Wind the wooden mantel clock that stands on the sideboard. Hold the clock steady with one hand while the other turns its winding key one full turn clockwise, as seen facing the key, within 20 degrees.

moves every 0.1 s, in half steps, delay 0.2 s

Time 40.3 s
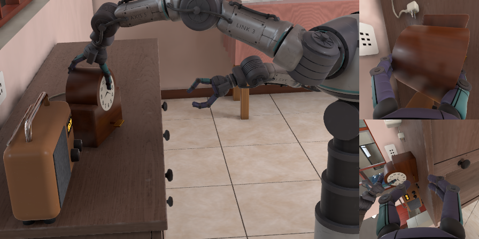C522 R506621583407535490536593490026t500481596i508518597m492519597e595617610 L443598561460586532588546485083t500558591i508458597m492458597e512554530

L500488494i500501501m500501501
L502480494t500501500i500498501m500499500
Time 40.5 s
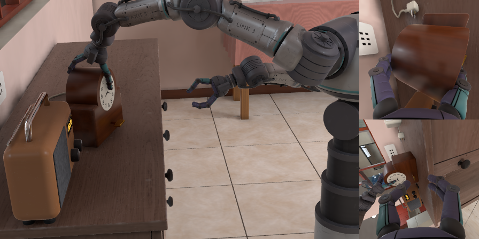C522 R506621583407535490536593490026t500481596i508518597m492519597e595617610 L443598561460586532588546485083t500559590i508457597m492456597e512554530

L506468494i500492499m500492499
R500500500 L508460493t500501499i500489496m500489496
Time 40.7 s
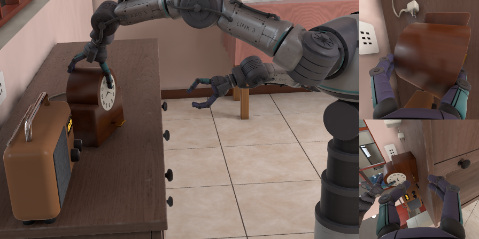C522 R506621583407535490536593491026t500481596i508518597m492519597e595617610 L443597560460586532588546485083t500559590i508457597m492457597e512553530

L509456491t500502498i500488494m500487494
L509458491t500505496i500488492m500488492
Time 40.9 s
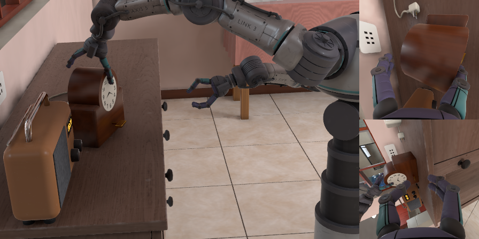C522 R506621583407535490536593491026t500481596i508518597m492519597e595617610 L443593559460586532588546485083t500561590i508452597m492452597e513551529

L508464493t500503498i500491494m500491494
L506470496t500501499i500494496
